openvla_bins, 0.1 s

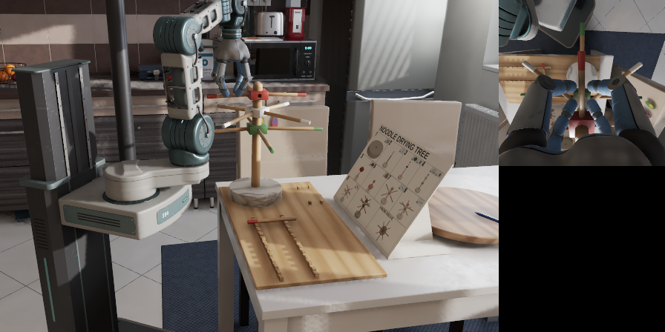R -57 -237 1570, -2 94 34, 54 -27 79, 34, tips 0 -26 157, 26 0 157, 0 26 157, -26 0 157. Base. Camera 1439, 1 -94 -34

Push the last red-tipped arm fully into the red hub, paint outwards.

129 122 123 128 128 128 54 128 128 128 128 128 128 128 128 128 128 128 128 128 128 128
